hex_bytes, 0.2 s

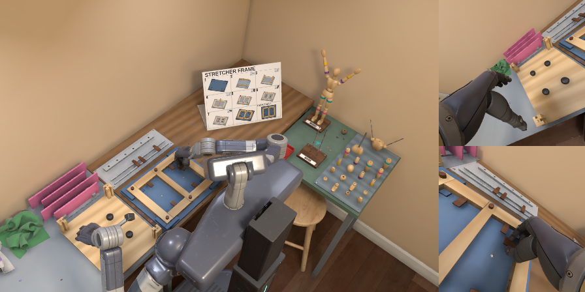R -40 1549 1195, -6 99 -8, -76 0 64, 3, tips 16 34 124, 17 61 125, 7 45 63, -11 43 55, -22 42 51. L -304 1368 699, 0 100 0, 76 0 -64, 96, tips 15 12 123, 21 -106 124, 4 -106 125, -13 -107 122, -28 -104 102. Base. Camera 1571, 7 76 65, 100 -9 0

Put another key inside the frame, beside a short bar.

7C47FA80380D7EB801FFF800800800800800800800800800800800800800800800800800800800800800000800800800800800800800800800800800800800800800800800800
